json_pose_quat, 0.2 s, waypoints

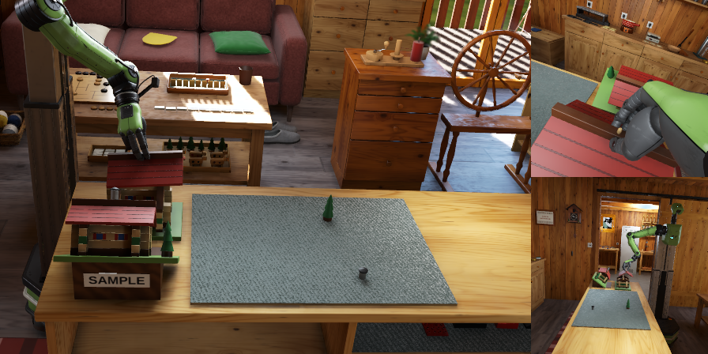R 244 -528 203, 30 -11 -95, -7 -99 9, 9, tips 15 36 123, 23 59 125, 6 61 124, -11 43 56. Base. Camera 371 -2121 1036, 11 87 -49, 99 -8 8
{"arm": {"position": [0.244, -0.528, 0.203], "rotation": [0.050, 0.986, -0.028, 0.154], "gripper": 0.009, "thumb": [0.015, 0.036, 0.123], "index": [0.023, 0.059, 0.125], "middle": [0.006, 0.061, 0.124], "ring": [-0.011, 0.043, 0.056]}, "base": [0.000, 0.000, 0.000]}

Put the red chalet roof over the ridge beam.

{"arm": {"position": [0.229, -0.550, 0.184], "rotation": [0.053, 0.991, -0.013, 0.124], "gripper": 0.000, "thumb": [0.019, 0.051, 0.117], "index": [0.021, 0.047, 0.120], "middle": [0.006, 0.056, 0.122]}}
